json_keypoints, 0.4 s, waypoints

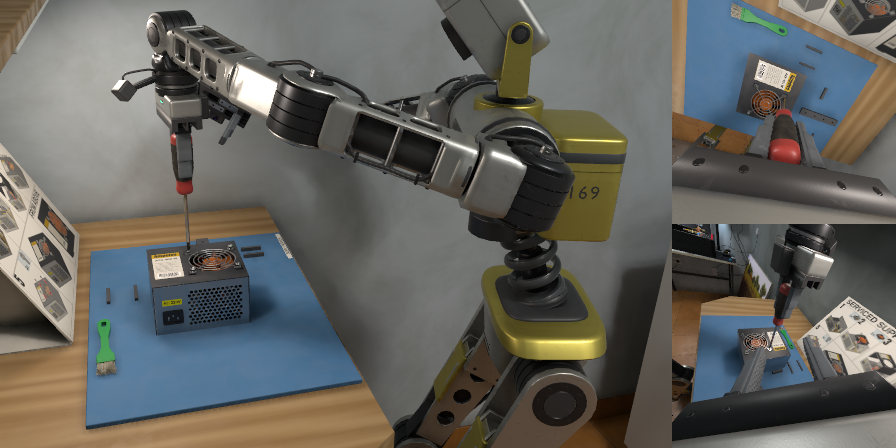R 533 -144 271, 16 93 -33, 88 2 48, 52. L 545 4 249, 0 -1 -100, 45 -89 0, 29. Base. Camera 268 1058 612, 3 -92 -40, -100 -4 2
{"right": {"points": [513.3, -255.7, 310.9, 501.0, -145.1, 253.4, 564.3, -143.5, 288.2]}, "left": {"points": [545.6, 4.9, 369.3, 556.4, -17.6, 249.4, 534.3, 25.8, 249.2]}, "base": [0.0, 0.0, 0.000]}

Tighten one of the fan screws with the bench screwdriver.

{"right": {"points": [513.2, -255.8, 310.7, 501.0, -145.1, 253.4, 564.2, -143.6, 288.2]}, "left": {"points": [545.7, 4.5, 365.7, 563.3, -2.9, 245.7, 526.9, 10.4, 245.8]}}
